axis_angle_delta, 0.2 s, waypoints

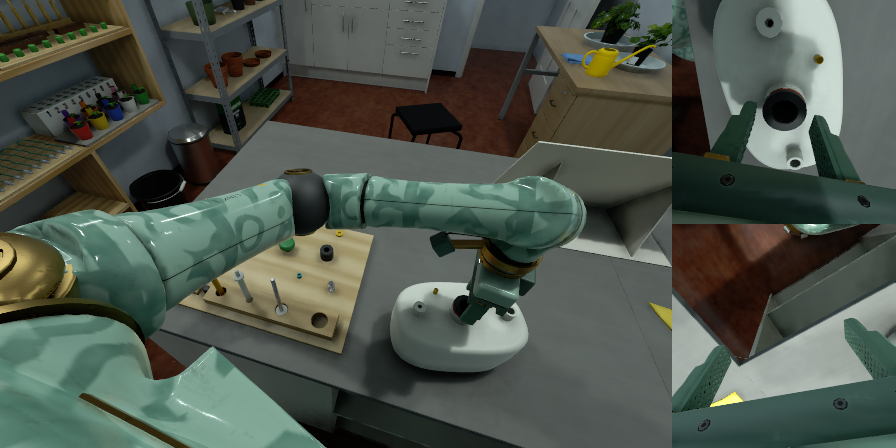R 305 -290 189, 0 0 -100, 0 100 0, 110. L 458 -9 159, 1 0 -100, 99 16 1, 52. Base. Head 35 47. Camera 141 45 598, 56 39 -74, 57 -82 0

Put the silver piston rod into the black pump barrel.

right position: 0.0 0.0 0.0
left position: -0.6 1.4 1.8; rotation: -0.55 0.69 -0.47 0.1
